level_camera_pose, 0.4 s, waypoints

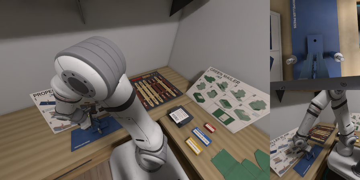R -249 574 262, 32 93 18, 47 0 -88, 6. Base. Camera 660, 0 71 70, 100 0 0
R438644315532593518547500412006 B500500500

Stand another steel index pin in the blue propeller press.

R437644315532593517547500412000
